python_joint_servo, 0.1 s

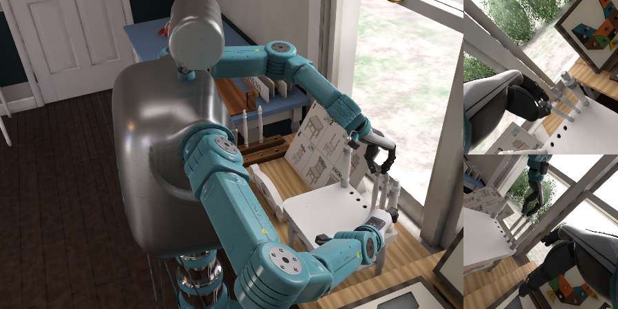R joints 57 91 -85 123 47 -2 25, 416 -300 362, 34 25 -91, 73 54 42, 96, tips 15 -12 123, 21 106 124, 4 106 125. L joints 89 2 -98 80 49 -70 82, 538 -73 373, 2 -4 -100, -99 11 -2, 10, tips 14 -33 125, 24 -58 126, 6 -58 125. Torso joints 380. Base. Camera -70 -994 1216, 16 79 -59, 97 -25 -7
right.servo_j([0.998, 1.581, -1.476, 2.152, 0.813, -0.032, 0.441])
right.gripper.move(0.096)
right.move_thumb(0.015, -0.012, 0.123)
right.move_index(0.021, 0.106, 0.124)
right.move_middle(0.004, 0.106, 0.125)
left.servo_j([1.556, 0.042, -1.702, 1.393, 0.847, -1.228, 1.431])
left.gripper.move(0.010)
left.move_thumb(0.014, -0.033, 0.125)
left.move_index(0.024, -0.058, 0.126)
left.move_middle(0.006, -0.058, 0.125)
torso.move(0.380)
base.move(0.000, 0.000, 0.000)

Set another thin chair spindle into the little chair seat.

left.servo_j([1.559, 0.043, -1.700, 1.395, 0.849, -1.231, 1.429])
left.gripper.move(0.016)
left.move_thumb(0.015, -0.029, 0.125)
left.move_index(0.023, -0.063, 0.126)
left.move_middle(0.006, -0.063, 0.125)
